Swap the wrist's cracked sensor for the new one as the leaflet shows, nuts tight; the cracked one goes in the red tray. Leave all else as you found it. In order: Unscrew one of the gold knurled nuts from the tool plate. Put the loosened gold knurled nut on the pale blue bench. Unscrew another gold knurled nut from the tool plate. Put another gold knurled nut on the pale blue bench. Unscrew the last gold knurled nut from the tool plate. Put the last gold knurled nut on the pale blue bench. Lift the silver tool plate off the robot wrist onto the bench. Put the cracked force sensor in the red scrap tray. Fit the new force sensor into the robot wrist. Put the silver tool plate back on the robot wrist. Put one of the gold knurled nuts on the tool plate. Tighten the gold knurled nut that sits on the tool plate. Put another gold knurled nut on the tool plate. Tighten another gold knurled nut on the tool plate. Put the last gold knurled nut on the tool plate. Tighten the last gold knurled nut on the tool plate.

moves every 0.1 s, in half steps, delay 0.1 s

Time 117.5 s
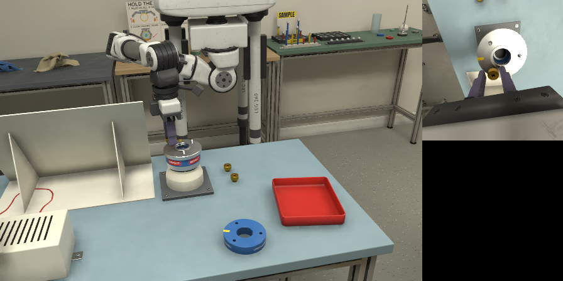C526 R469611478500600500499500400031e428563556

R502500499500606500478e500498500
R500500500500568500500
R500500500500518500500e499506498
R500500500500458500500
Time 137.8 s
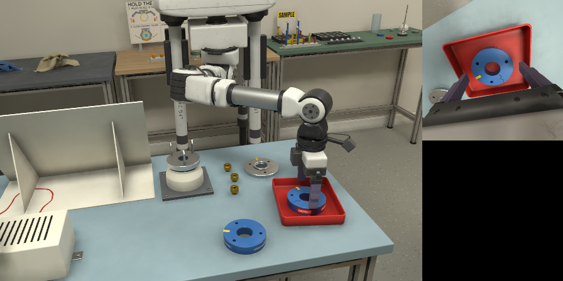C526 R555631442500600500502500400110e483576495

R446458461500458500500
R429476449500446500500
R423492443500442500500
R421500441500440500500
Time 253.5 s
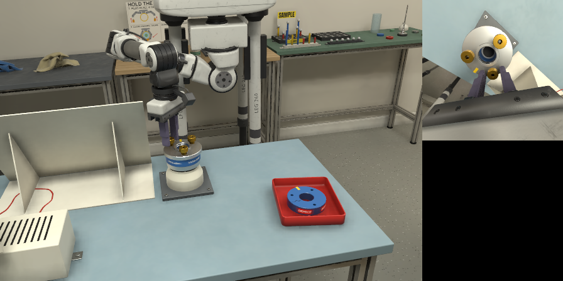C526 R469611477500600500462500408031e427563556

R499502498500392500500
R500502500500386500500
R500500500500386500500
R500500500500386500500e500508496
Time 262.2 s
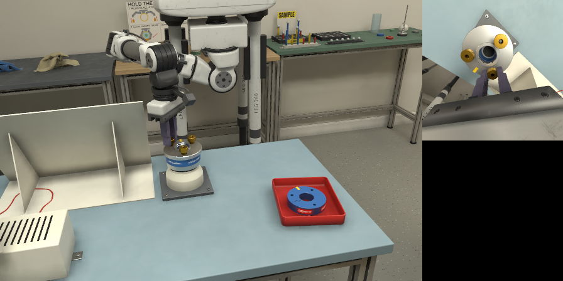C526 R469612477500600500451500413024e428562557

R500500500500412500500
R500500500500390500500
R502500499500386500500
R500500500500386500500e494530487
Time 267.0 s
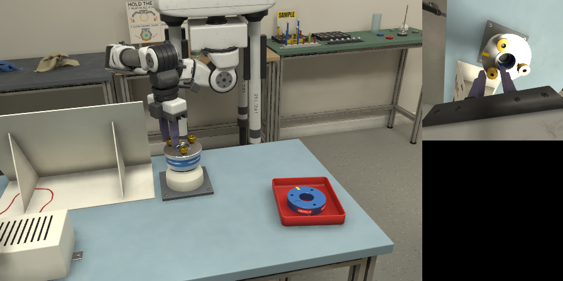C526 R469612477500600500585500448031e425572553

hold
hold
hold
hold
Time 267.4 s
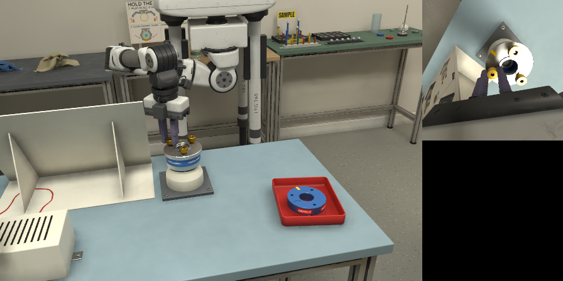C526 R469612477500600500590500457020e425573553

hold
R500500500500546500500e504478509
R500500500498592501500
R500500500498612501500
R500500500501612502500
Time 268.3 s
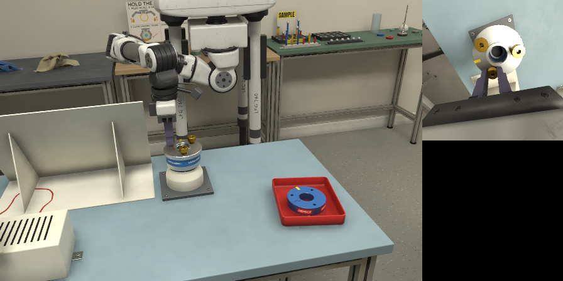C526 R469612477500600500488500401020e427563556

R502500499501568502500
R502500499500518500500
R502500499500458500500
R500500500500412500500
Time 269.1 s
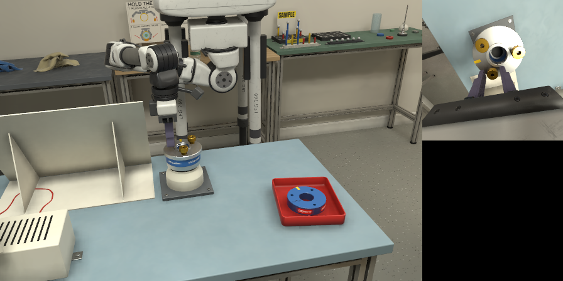C526 R469612477500600500530500405031e425572554

R500500500500386500500e499504498
R500500500502392499478e501494502
R500500500502432499500
R500500500500484500500
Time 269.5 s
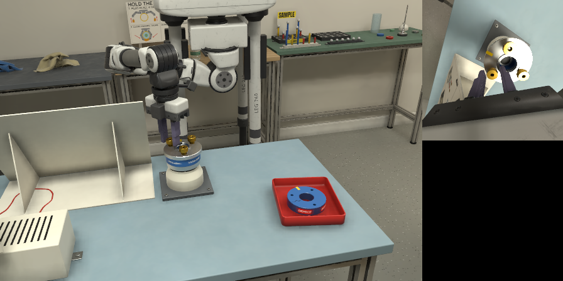C526 R469612477500600500589500454031e425571553

R500500500498542501500
R500500500501586502500
R500500500500610500500e511456514
R500500500500614500500
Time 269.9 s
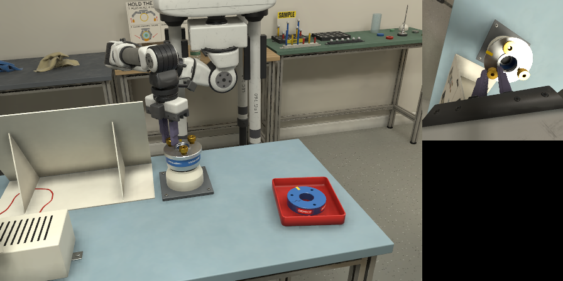C526 R469612477500600500565500424021e426566555

R500500500501614502500e506480506
R500500500501614502500e504490502
R502500499501616502500e501502497
R500500500501610502510e500498500
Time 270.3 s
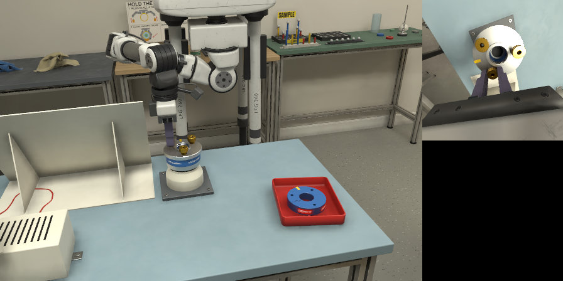C526 R469612477500600500489500401021e427563556

R500500500500570500500
R500500500500520500500
R500500500500460500500
R500500500500414500500
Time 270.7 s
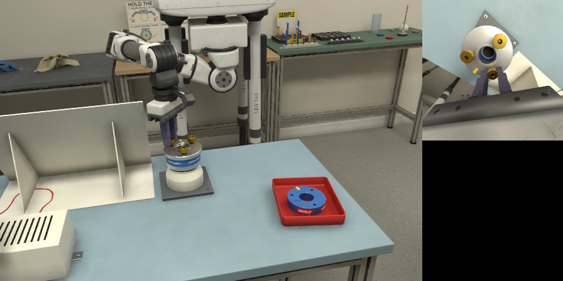C526 R469612477500600500455500411030e427564556

R500500500500392500500
R500500500500386500500
R500500500502386499500
R500500500502386499500e500508496
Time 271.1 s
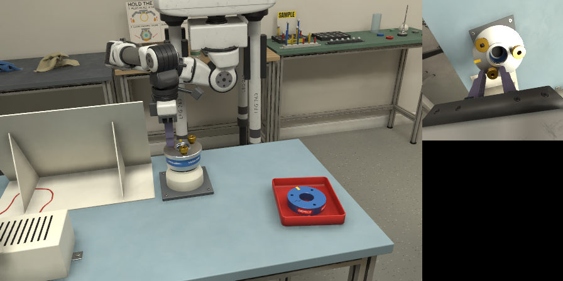C526 R469612477500600500531500405031e425572553

R500500500500386500500e500500500
R500500500499394498478e500500500
R500502500499434498500
R500500500500482500500
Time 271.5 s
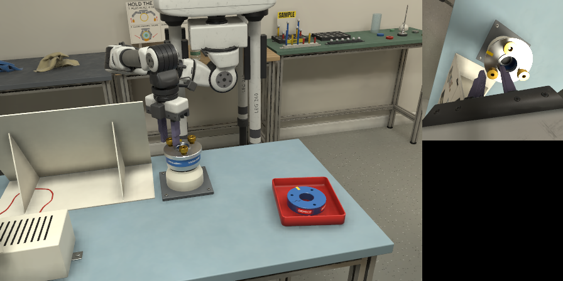C526 R469612477500600500589500454031e425573553

R500500500501538502500
R500500500501580502500e508466509
R500500500500602500500
R500500500500608500500
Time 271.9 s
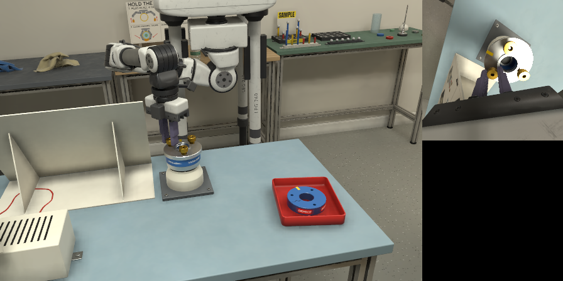C526 R469612477500600500568500427021e426567555

R500500500500608500500
R500500500501608502500e505484504
R502500499501606502500e503492501
R499500498500602500500e500506496
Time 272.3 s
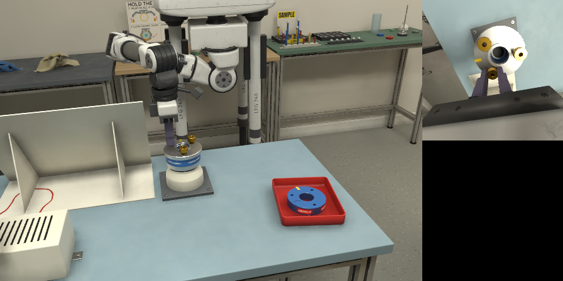C526 R469612477500600500489500401022e427563556

R499500498498568501500e496512498
hold
hold
hold
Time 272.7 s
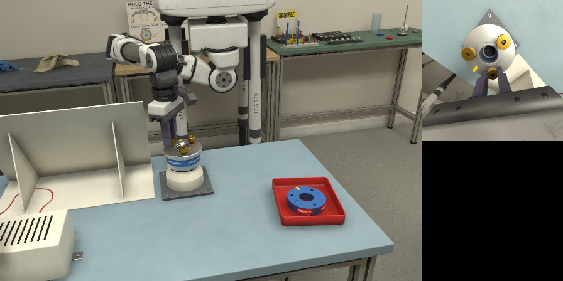C526 R469612477500600500460500408021e427565556

R502500499500514500500
R502500499500524500500
R500500500500520500500
hold
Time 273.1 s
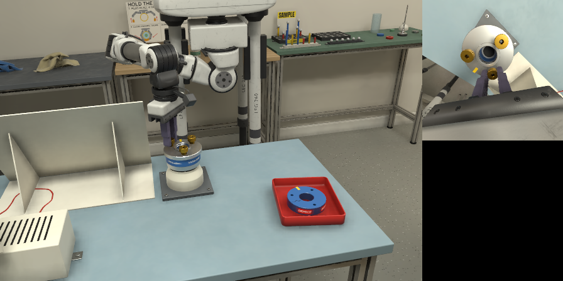C526 R469612477500600500452500412021e427564556

hold
R500500500500502500522
hold
hold
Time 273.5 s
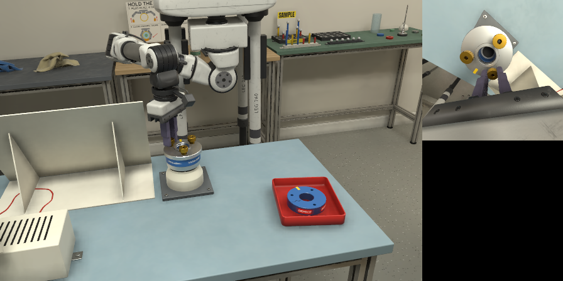C526 R469612477500600500450500413025e427564556

hold
hold
hold
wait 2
R500480500
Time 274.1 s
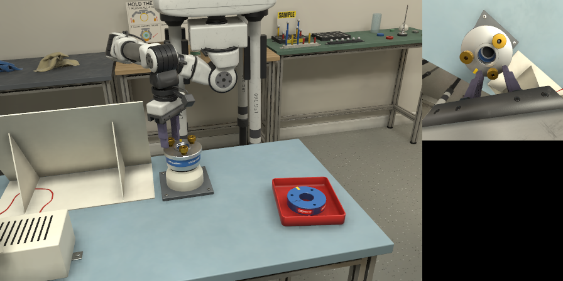C526 R469612477500600500450500414043e427563556

R500460500500500500540
R500444500500500500540
R501436502502500499540e506492491
R506422513500500500540e503498491
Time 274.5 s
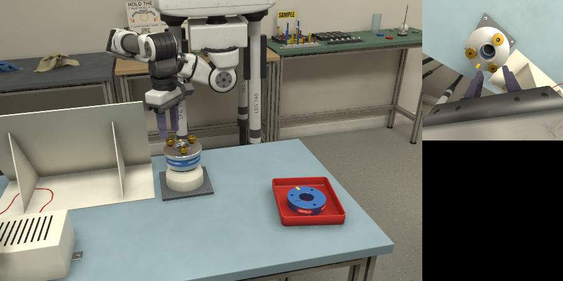C526 R469601478500600500450500414048e429560556

R513414527500500500540e504490500
R522424552500500500540e503486515
R531446570501500502533e495498525
R530472571e491504527
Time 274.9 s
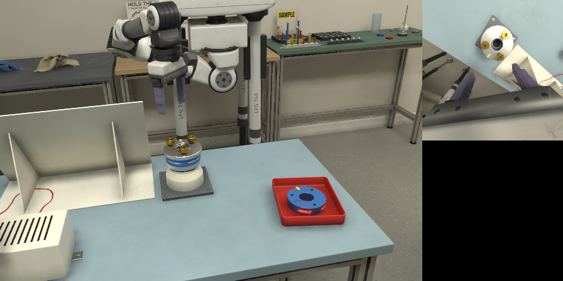C526 R475585489499600499450499414100e429559558

R525488560
R516498535
R506500513
hold
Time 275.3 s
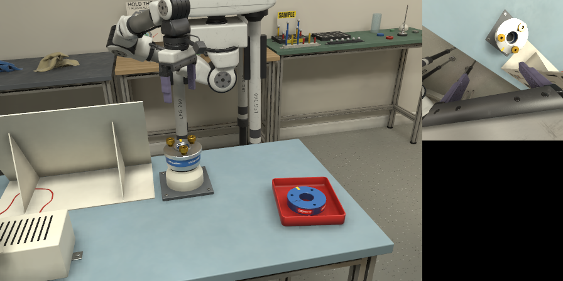C526 R477584496499600500450499414110e428559562

hold
hold
hold
hold
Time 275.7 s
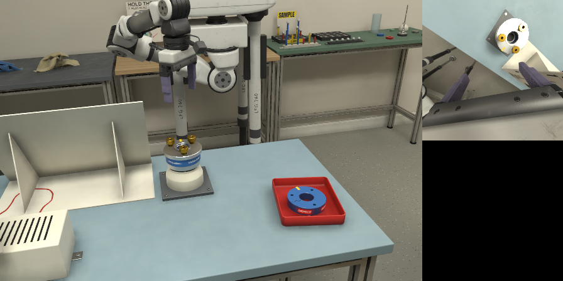C526 R477584495499600500450500414110e428559562

hold
hold
hold
hold
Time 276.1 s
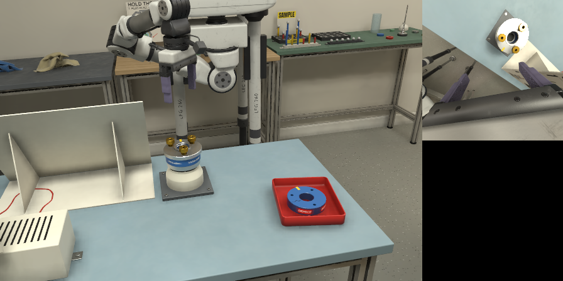C526 R477584495499600500450500414110e428559562

done
